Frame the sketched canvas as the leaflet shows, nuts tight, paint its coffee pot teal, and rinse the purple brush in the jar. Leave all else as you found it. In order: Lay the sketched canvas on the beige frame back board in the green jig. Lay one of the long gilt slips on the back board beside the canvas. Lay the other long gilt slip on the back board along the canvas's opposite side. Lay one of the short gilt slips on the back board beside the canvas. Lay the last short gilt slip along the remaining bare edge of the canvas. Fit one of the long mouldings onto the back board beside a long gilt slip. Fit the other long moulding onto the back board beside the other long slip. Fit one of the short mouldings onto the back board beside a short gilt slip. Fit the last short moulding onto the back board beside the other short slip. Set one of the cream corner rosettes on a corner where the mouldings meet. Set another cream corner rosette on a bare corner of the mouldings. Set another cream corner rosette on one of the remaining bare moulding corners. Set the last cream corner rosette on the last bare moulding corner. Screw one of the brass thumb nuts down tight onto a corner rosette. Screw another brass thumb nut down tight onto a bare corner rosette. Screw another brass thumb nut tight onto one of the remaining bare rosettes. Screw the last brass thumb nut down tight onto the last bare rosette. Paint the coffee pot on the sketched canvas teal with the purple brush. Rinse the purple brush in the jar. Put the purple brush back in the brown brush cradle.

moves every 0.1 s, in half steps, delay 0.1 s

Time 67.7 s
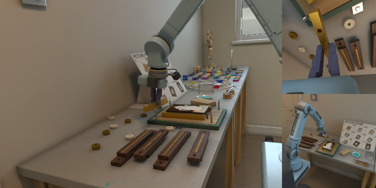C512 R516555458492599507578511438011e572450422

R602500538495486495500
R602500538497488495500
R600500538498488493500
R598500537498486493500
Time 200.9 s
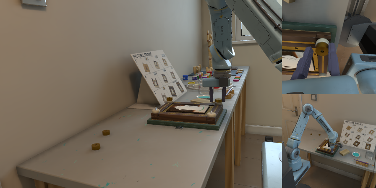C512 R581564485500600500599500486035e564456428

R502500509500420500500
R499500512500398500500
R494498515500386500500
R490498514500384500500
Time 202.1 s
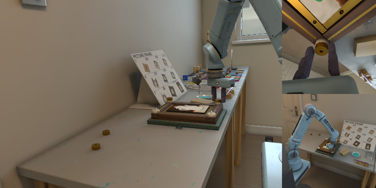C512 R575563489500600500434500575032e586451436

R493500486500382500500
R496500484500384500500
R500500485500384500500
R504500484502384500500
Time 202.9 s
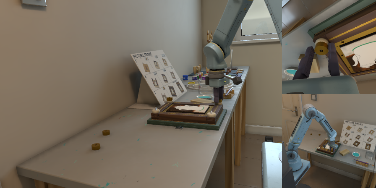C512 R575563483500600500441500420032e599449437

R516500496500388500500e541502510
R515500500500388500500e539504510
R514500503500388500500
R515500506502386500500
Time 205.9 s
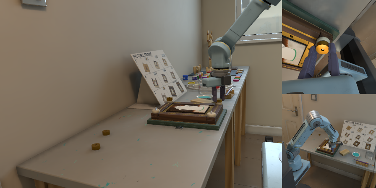C512 R580563486500600500597500522025e623455446

R499500487500612500500
R495500488498614500500
R493502488498614500500
R490502489500614500500
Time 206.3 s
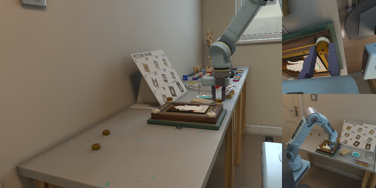C512 R580563484500600500581500442025e616452442

R489502493500612500500
R487502495498614500500
R486502497498612500500
R485502500498614500500
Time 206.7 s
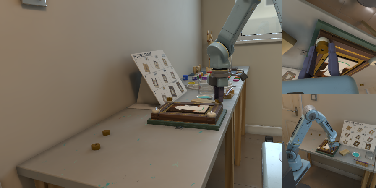C512 R578563483500600500509500400025e607450439

R487502503498614500500
R488502505498614500500e471500499
R490502508498614501500e473502501
R491504510498614501500e471504499
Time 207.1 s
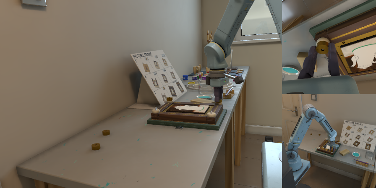C512 R575563483500600500431500428025e600449437

R493504511500616500500e469504498
R495504511500614500500
R499504512498612501500
R501504513498612501500
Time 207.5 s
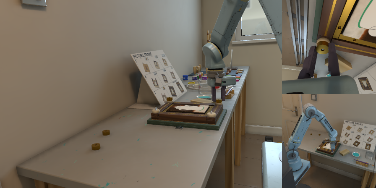C512 R574563486500600501400500506025e593450436

R503504511500614502500
R506504510500612500500
R508504508500612500500
R509504506500616500500
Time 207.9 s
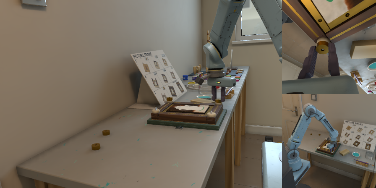C512 R575563488500600500439500579025e587451435

R512506503500616502500
R512506501500612502500
R511506499500612500500e474506496
R511506497498614500500
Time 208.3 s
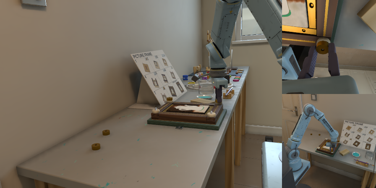C512 R578563489500600500520500598025e580452434

R510506494498618500500
R508506492500612500500
R507506489500594500500
R504504491500568500500
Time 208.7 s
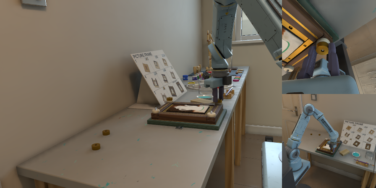C512 R580563488500600500586500552026e573453431

R501504494500536500500
R500504498500514500500
R500504498
hold
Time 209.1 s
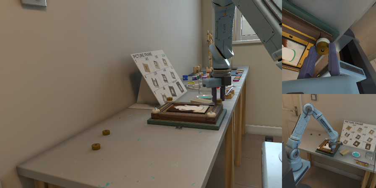C512 R580563487500600500595500531026e570454430

hold
R500504498498500500510
R500504498498500500504
R500502498
R498496500
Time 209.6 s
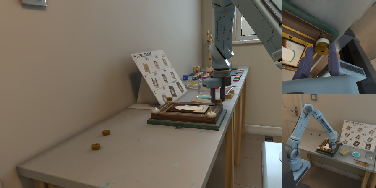C512 R581563487500600500595500531030e570454430

R498490500
R500482500
R496476499500496500500
R491472496500490500500
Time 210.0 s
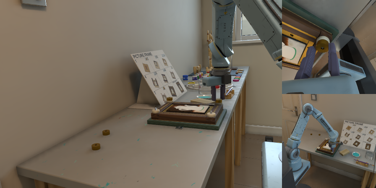C512 R581561487500600500595500531030e570453429

R479476486500480500500
R465484477500464500500
R448494468500450500512
R435498463500438500500
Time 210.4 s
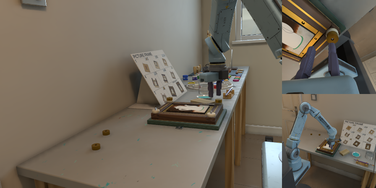C512 R574556483500600500587500550030e572450424

R428500457500430500500
R426502457500430500500
R426502457500430500500
R426502457500430500500
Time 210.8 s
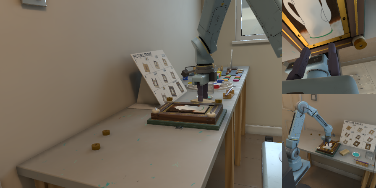C512 R559557474500600500551500586042e572448418

R426502457500430500500
R424502456500430500500
R426502457500430502500
R428502457500432502500e493504496
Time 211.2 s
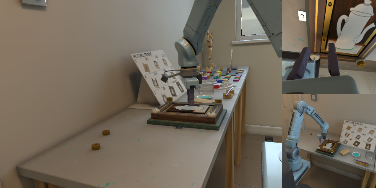C512 R542557465500600500499500600042e570448414

R428502457500432500500e488506497
R428502457500432500500
R426502457500432500500
R426502457500430500500
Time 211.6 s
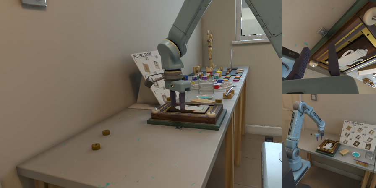C512 R526558455500600500448500586042e567449413

R426502457500430500500
R426502457500430500500
R428502457500432500500
R428502457500430500500
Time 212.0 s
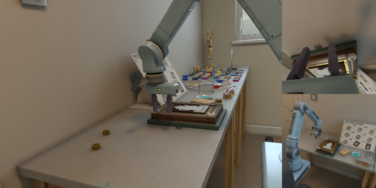C512 R510558446500600501412500547042e561452412

R426502457500430500500
R428502457500432502500
R426502457500430502500
R428502457500430500500
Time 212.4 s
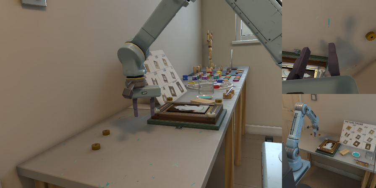C512 R494558436500600500400500495042e554456412

R428502457500432500500
R428500457500432502500
R426502457500430502500
R424502456500428500500
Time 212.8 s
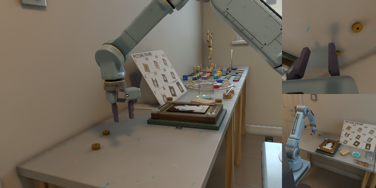C512 R478559427500600500416500445042e546463413

R428504457500432500500
R436508461500438502500
R454518472500454502500
R475530485500476500500
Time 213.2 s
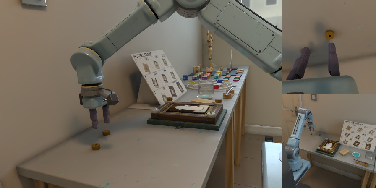C512 R463560419500600500452500412042e537471413

R493528496500492500500
R498514500
hold
hold
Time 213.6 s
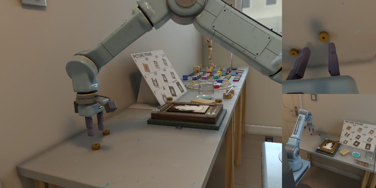C512 R461564417500600500458500409042e533476413

hold
R500518500500498500492
R498534501e489516510
R496540501502498500500e487520511
R498536500502498500500e488518505
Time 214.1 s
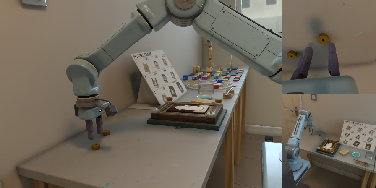C512 R461568417500600500459500409034e532477414

R500532500500498500500
R501524504
R501514504
R501508502
